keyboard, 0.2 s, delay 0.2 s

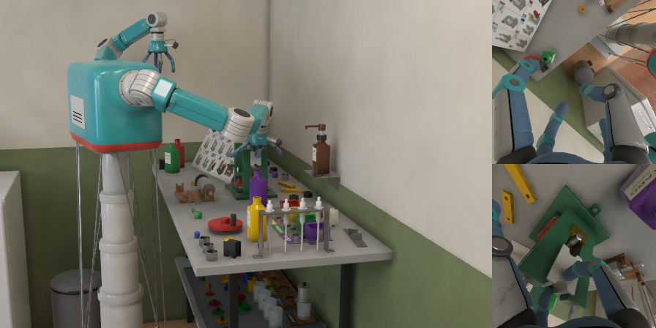R 40 489 2413, -9 94 34, -97 -1 -22, 126, tips 0 -98 106, -9 0 107, 0 101 103, -46 0 126. L -377 170 2749, 0 100 0, 36 0 -93, 26, tips 0 20 123, 65 0 123, 0 -20 123, -66 0 123. Base. Camera 646, 0 21 98, 100 0 0

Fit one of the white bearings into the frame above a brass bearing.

R> d1 f12
